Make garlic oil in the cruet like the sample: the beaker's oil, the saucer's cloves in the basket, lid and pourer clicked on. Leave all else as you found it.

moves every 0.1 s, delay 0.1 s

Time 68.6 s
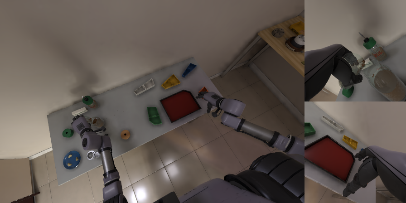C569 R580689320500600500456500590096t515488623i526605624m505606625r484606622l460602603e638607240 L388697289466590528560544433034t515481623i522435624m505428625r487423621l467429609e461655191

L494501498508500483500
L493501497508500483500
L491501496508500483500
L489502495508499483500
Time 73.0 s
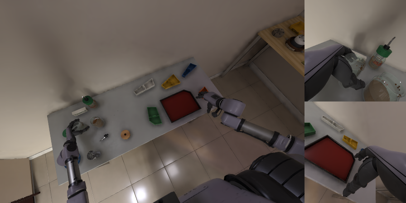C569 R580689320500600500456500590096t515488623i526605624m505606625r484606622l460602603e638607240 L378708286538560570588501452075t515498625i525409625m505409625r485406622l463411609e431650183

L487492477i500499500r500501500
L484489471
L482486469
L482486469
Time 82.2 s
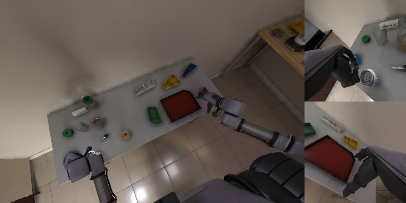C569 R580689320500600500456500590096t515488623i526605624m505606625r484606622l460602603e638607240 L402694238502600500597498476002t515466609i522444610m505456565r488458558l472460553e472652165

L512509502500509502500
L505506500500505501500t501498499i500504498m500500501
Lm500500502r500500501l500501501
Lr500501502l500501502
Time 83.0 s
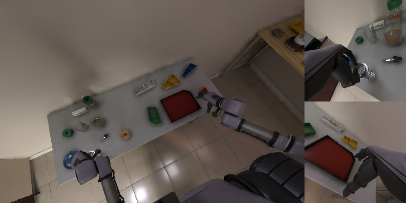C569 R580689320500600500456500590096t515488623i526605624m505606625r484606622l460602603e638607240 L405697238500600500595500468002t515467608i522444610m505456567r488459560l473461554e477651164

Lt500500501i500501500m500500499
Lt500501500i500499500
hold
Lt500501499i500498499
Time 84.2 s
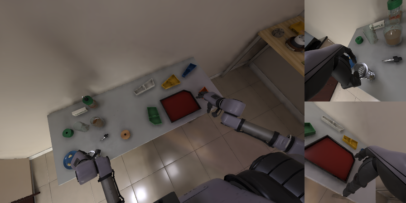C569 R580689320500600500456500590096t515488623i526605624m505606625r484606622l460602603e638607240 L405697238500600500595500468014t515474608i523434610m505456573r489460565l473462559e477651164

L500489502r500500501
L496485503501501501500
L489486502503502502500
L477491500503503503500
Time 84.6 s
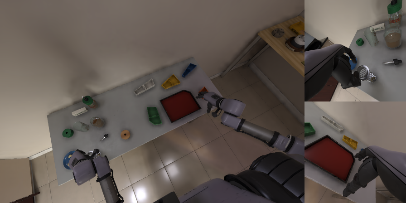C569 R580689320500600500456500590096t515488623i526605624m505606625r484606622l460602603e638607240 L403692239499600502594502467014t515474608i523434610m505456574r489460566l473462559e475651164

L464497499503505504500
L454505499504506504500
L450513497503506504500
L451521496503506504500
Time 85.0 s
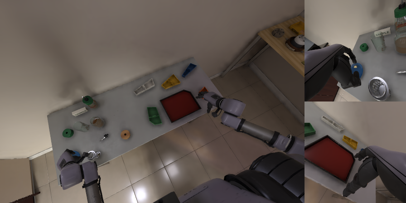C569 R580689320500600500456500590096t515488623i526605624m505606625r484606622l460602603e638607240 L385693238493600506591509459014t515474608i523434610m505456574r489460566l473462559e452649154

L452527496503506503500
L456531496502507503500
L462532496502506503500
L473529497502505502500
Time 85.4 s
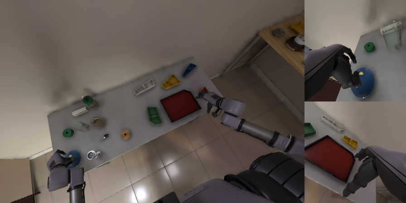C569 R580689320500600500456500590096t515488623i526605624m505606625r484606622l460602603e638607240 L366705237490599510586514451014t515474608i523434610m505456574r489460566l473462559e437645153

L483524498501504501500
L492516499501503501500
hold
hold
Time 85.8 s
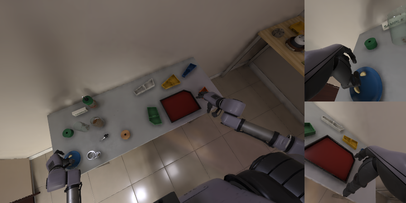C569 R580689320500600500456500590096t515488623i526605624m505606625r484606622l460602603e638607240 L361713236489599512584515448014t515474608i523434610m505456574r489460566l473462559e435646155

hold
L500508500500498500500
L501516500499497500500
L501519500500497500500
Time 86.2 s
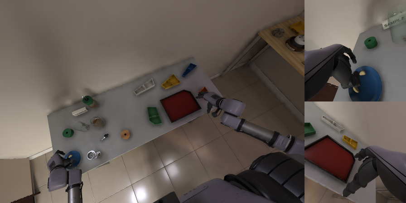C569 R580689320500600500456500590096t515488623i526605624m505606625r484606622l460602603e638607240 L362716236489599511585515450014t515474608i523434610m505456574r489460566l473462559e436647158

L501519500500497500500
L500517499
L500514500t501498500i500502500
L500510500t500495500i499505500
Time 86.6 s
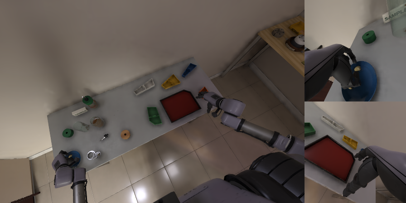C569 R580689320500600500456500590096t515488623i526605624m505606625r484606622l460602603e638607240 L362723236489599511586515452013t515473608i523434610m505456574r489460566l473462559e438649162

L500507500
L500506500i500505500
L499505500t500498500i499505500
Li499505500
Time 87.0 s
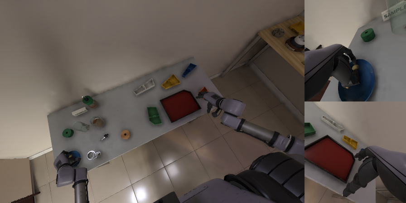C569 R583687317500600500458500591096t515488623i526605624m505606625r484606622l460602603e639605236 L363723237489599512585515450005t515468608i522441609m505456574r489460566l473462559e438647164

Lt500498501i499505500
Lt500498501i500505500
Lt500502501i499505500
Lt500500499i500502499
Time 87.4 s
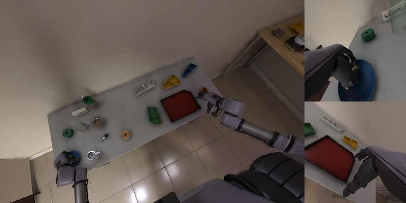C569 R583687317500600500458500591096t515488623i526605624m505606625r484606622l460602603e639605236 L362723238489599512585516450002t515467608i522444610m505456574r489460566l473462559e438647164

Lt501497498i500503497m500500497r500500497l500500498
hold
Lt501495499i500504498m500500497r500500497l500500497
Lm500500497r500500497
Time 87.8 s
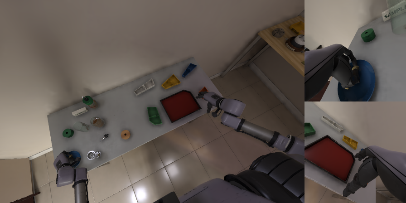C569 R580689320500600500456500590096t515488623i526605624m505606625r484606622l460602603e638607240 L361725236488599512586516452001t516467607i522445609m505456571r489460563l473462557e438649164

Lm500500497r500500497l500500498
Lt500496499m500500497l500500498
L502500499m500500497r500500497l500500498
L502497499
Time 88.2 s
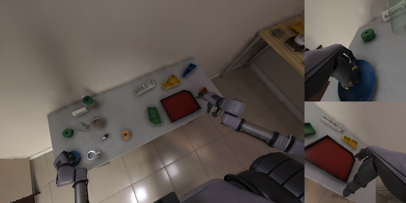C569 R583687317500600500458500591096t515488623i526605624m505606625r484606622l460602603e639605236 L363723238489599512585516450001t515466608i522445609m505456567r489460560l473462555e438647163

L501491499m500500497r500499498l500499498
L500485500t501497499i500503499
L504476501499501500500t501498499i500502499m500499500r500498500
L511468502498501499500m500500502r500499501l500500501
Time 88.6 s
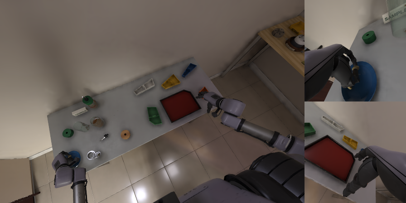C569 R580689320500600500456500590096t515488623i526605624m505606625r484606622l460602603e638607240 L362719236489599511586515451001t515466608i522445609m505456565r488459558l473461553e438648160

L522462503497501498500
L532461503496502498500r500500502
L541463504495502498500
L544468504496502497500t501497498i500503499
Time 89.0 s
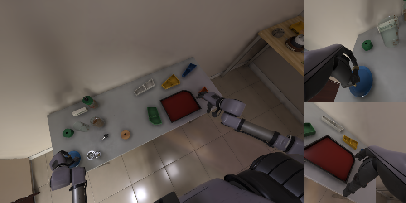C569 R580689320500600500456500590096t515488623i526605624m505606625r484606622l460602603e638607240 L375703237491599506585510449001t515467608i522445609m505456567r488458560l473461554e443647153

L548474505496502496500t501496498r500500499
L551480504496502496500t501495498i500504499m500500499
L550489503497502497500r500500498l500499499
L544498503498502497500m500500498
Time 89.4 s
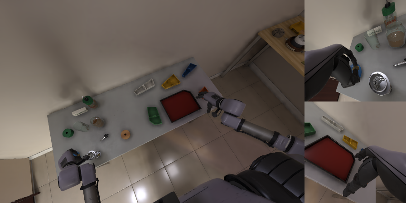C569 R580689320500600500456500590096t515488623i526605624m505606625r484606622l460602603e638607240 L396694239496600501584504446001t515467608i522445610m505456566r488458559l473461554e461650156

L532506502499502496500r500499498
L520510501t501496498l500500499
L508507500500501498500t500497499i500502499m500500501r500500501l500501500
Lm500500502l500501501
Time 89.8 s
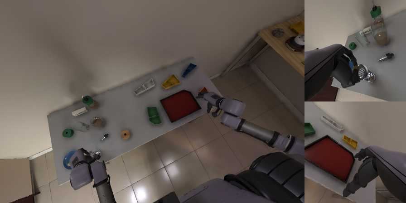C569 R580689320500600500456500590096t515488623i526605624m505606625r484606622l460602603e638607240 L406697240500600500583500444001t515467608i522445610m505456565r488458557l472461553e472650159

Lr500501502
Lm500500502
Lm500500501
L500500500t500499500i500501500m500500499
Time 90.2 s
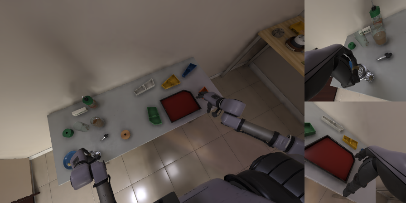C569 R580689320500600500456500590096t515488623i526605624m505606625r484606622l460602603e638607240 L406696240500600500583500444001t515467608i522445610m505456567r488459559l473461554e472650159

Lt500501500i500499500m500500499
Lr500500499
Lt500501500i500499500
Lt500501500i500499500
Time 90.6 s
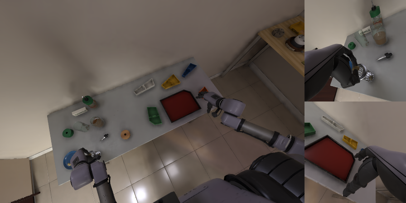C569 R580689320500600500456500590096t515488623i526605624m505606625r484606622l460602603e638607240 L406696240500600500583500444003t515468609i522444610m505456566r488459559l473461554e472650159

Lt500503500i500497500
Lt501506500i501491500m500500502r500500502l500500501
Lt501507501i501491500m500500505r500501505l500501503
Lt501504500m500500506r500501505l500501504
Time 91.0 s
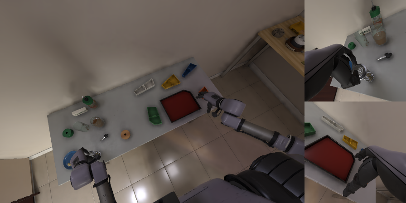C569 R580689320500600500456500590096t515488623i526605624m505606625r484606622l460602603e638607240 L406696240500600500583500444011t515473609i522437610m505456568r488459560l473461555e472650159

Lt500501500m500500505r500501505l500501504
Lt500499499m500500503
L500499500r500500502l500500502
L499493499m500500501
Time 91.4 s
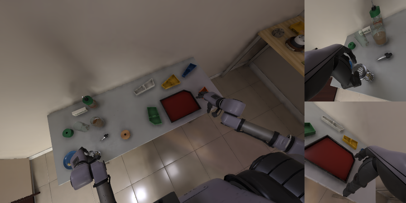C569 R580689320500600500456500590096t515488623i526605624m505606625r484606622l460602603e638607240 L406696240500600500583500444013t516474608i523434610m505456574r489460565l473462559e472650159

L498486499499501500500
L493485498498505501500
L488487498497509501500
L480491495496513500500
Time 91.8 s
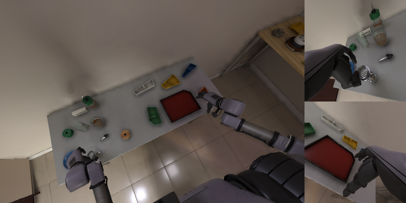C569 R580689320500600500456500590096t515488623i526605624m505606625r484606622l460602603e638607240 L403691239499600498579499439013t516473608i523434610m505456574r489460566l473462559e466650157

L473494493496515499500
L469500491496516499500
L468505491496517499500
L468509491496517499500
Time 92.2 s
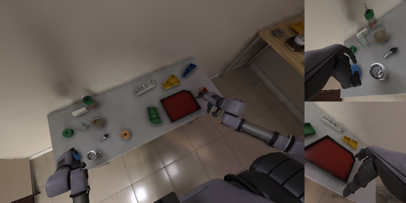C569 R580689320500600500456500590096t515488623i526605624m505606625r484606622l460602603e638607240 L391691235499600492562494422013t516473608i523434610m505456574r489460566l473462559e440643146

L466512489496517499500
L466517488496517498500
L466520488496517498500
L466523489497517499500
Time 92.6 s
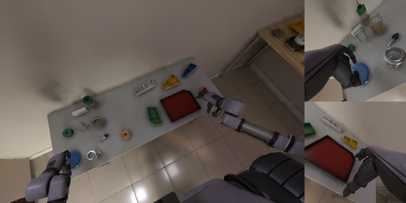C569 R580689320500600500456500590096t515488623i526605624m505606625r484606622l460602603e638607240 L376697230499599485540487409013t516473608i523434610m505456574r489460566l473462559e421632142

L469524490498516499500
R500500500 L473526491498516498500
L478526492497516499500
L485522495498513499500
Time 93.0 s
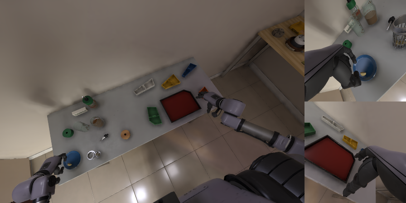C569 R580689320500600500456500590096t515488623i526605624m505606625r484606622l460602603e638608240 L364708225497598482517483403013t516473608i523434610m505456574r489460566l473462559e414631148

L493515497499509499500
L497508498499505500500
hold
hold
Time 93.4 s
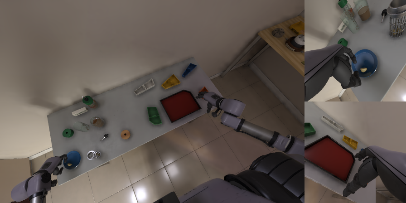C569 R580689320500600500456500590096t515488623i526605624m505606625r484606622l460602603e638608240 L362712224496598481509482402013t516473608i523434610m505456574r489460566l473462559e413633152

hold
L500508500500503500500
L500516501500506500500
L500519501500507500500
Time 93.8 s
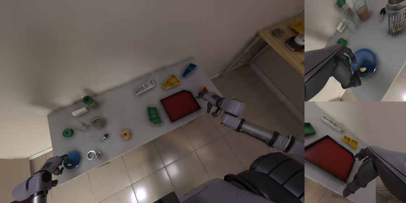C569 R580689320500600500456500590096t515488623i526605624m505606625r484606622l460602603e638608240 L362716225496598481505481402013t516473608i523434610m505456574r489460566l473462559e414634154

L500519501500506500500
L500517500
L500514500t500498500i500502499
L500510500t500495500i500506499
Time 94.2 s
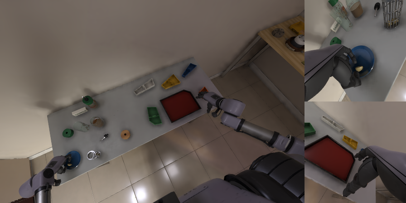C569 R580689320500600500456500590096t515488623i526605624m505606625r484606622l460602603e638608240 L362723225495598482500482402013t516473608i523435610m505456574r489460566l473462559e416638159

L500507500
L500505500i500505500
L500505500t500498500i500505500
Lt500498500
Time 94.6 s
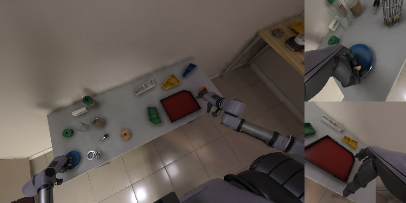C569 R580689320500600500456500590096t515488623i526605624m505606625r484606622l460602603e638608240 L362725225495598482500482402004t516469608i522442609m505456574r489460566l473462559e417639161

L500503498499500500500t500498500i500504501
Lt500497500i500504501
Lt500500499i500499500
L501503497t500497498i500501498m500500498r500500499l500500498
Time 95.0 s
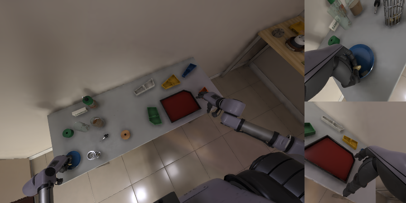C569 R583687317500600500458500591096t515488623i526605624m505606625r484606622l460602603e639605236 L363723227494598482498482402002t515468609i522445609m505456574r489460566l473462559e416636162

Li500502498m500500497r500500497
Lt501496499i500503499m500500497l500500497
Lm500500497r500500497
Lm500500497r500500497l500500498
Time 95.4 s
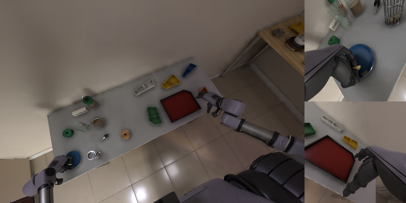C569 R583687317500600500458500591096t515488623i526605624m505606625r484606622l460602603e639605236 L363723227494598482498482402002t516467608i522444608m505456571r489460563l473462557e416636162

Li500503499m500500497l500500498
Lm500500497r500500497l500500498
L501500497
L501496497m500500497r500499498l500499498
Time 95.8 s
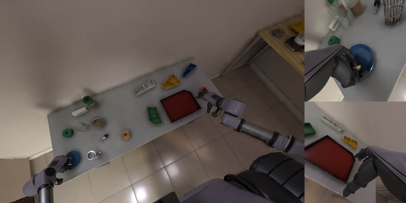C569 R583687317500600500458500591096t515488623i526605624m505606625r484606622l460602603e639605236 L363723226494598482498482402002t516467608i522444609m505456567r489460559l473462554e416636162

L501491498
L501485501
L504477503501499500500t500496499i500504499m500499499r500499499l500499499
L511470504502498500500
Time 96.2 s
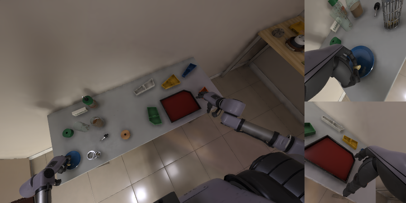C569 R580689320500600500456500590096t515488623i526605624m505606625r484606622l460602603e638607240 L363719225495598482500482402002t516467608i522444609m505456565r488459558l473461553e415636157

L522465507503497500500
L533465512504496499500
L540468515505496499500
L544471516506495499500
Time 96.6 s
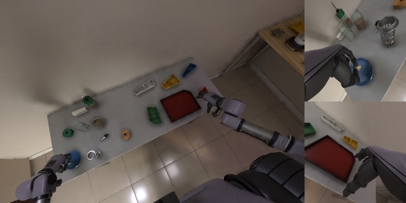C569 R580689320500600500456500590096t515488623i526605624m505606625r484606622l460602603e638607240 L375704230495599487505487401002t515467608i522445610m505455564r488458557l472461552e417631145

L547475516506495498500
L549479516506494498500
L546486514506494498500i500504497
L541494511505494498500
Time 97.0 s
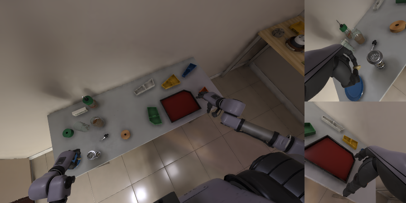C569 R580689320500600500456500590096t515488623i526605624m505606625r484606622l460602603e638608240 L395695237498600495514496401002t515467608i522445610m505455564r488458557l472461552e430636141

L529501508504495498500
L520506505503496498500
L509505502502498499500
L502502500
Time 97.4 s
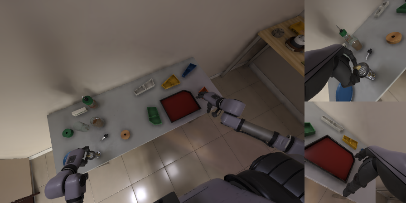C569 R580689320500600500456500590096t515488623i526605624m505606625r484606622l460602603e638608240 L405696240500600500519500402002t515467608i522445609m505455564r488458557l472461552e443642143

hold
hold
Lt501497499i500503499
Lt500499500i500501500
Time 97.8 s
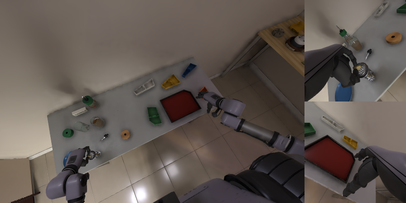C569 R580689320500600500456500590096t515488623i526605624m505606625r484606622l460602603e638608240 L405696240500600500519500402002t515467608i522445609m505455564r488458557l472461552e443642143

Lt500501500i500499500
hold
Lt500501500i500499500
Lt500502500i500499500
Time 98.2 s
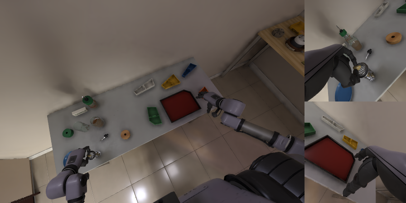C569 R580689320500600500456500590096t515488623i526605624m505606625r484606622l460602603e638608240 L404696240500600500519500402003t515468609i522444609m505455564r488458557l472461552e443642143

Lt500503500i500496500
Lt500506500i501492500m500501505r500501504l500501503
Li501492500m500501507r500501505l500501505
Lt500503500m500501507r500501506l500502505
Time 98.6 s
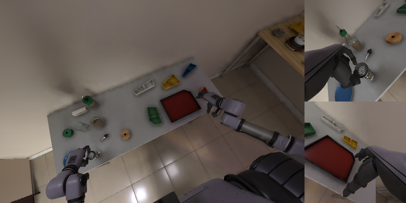C569 R580689320500600500456500590096t515488623i526605624m505606625r484606622l460602603e638608240 L404696240500600500519500402011t515473609i522437609m505456568r488459561l473461555e443642143

Li500497500m500500505r500501505l500501504
Lm500500503
Lm500500502l500500502
L500496500r500500501
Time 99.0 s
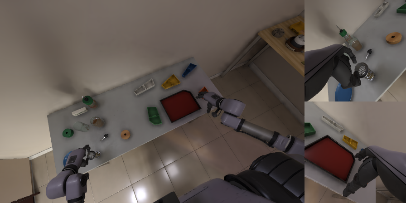C569 R580689320500600500456500590096t515488623i526605624m505606625r484606622l460602603e638608240 L404696240500600500519500402013t515473609i523434610m505456574r489460565l473462559e443642143

L501492500
L500491500
L500493500
L500496500
